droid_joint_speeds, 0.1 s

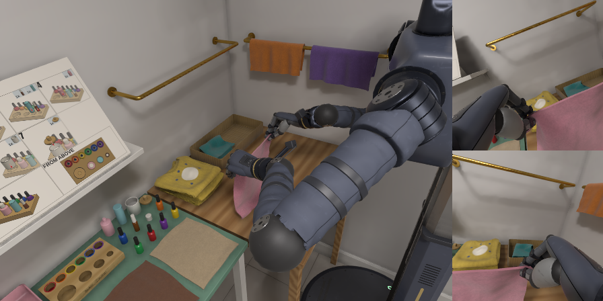R joints 5 22 -49 128 -35 -79 91, 457 -78 230, 52 29 -81, 79 -52 33, 0, tips 16 41 124, 22 51 126, 4 46 125, -13 47 122, -28 49 109. L joints 48 58 -91 127 -22 -51 110, 479 124 222, 41 -37 -83, -89 5 -46, 0, tips 16 -40 123, 23 -53 126, 6 -48 125, -13 -47 122, -27 -48 109. Torso joints 850. Base. Camera 95 819 858, 43 -70 -58, -88 -47 -8

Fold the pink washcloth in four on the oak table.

[0.07, 0.01, 0.01, -0.21, -0.01, 0.13, 0.01, 1.00, 0.000, 0.000, 0.000, 0.000, 0.000, 0.000, 0.000, 0.000, 0.000, 0.000, 0.000, 0.000, 0.000, 0.000, 0.000, 0.00, -0.10, -0.04, -0.24, -0.18, 0.14, 0.14, 1.00, 0.000, 0.000, 0.000, 0.000, 0.000, 0.000, 0.000, 0.000, 0.000, 0.000, 0.000, 0.000, 0.000, 0.000, 0.000, 0.002, 0.000, 0.000, 0.00]
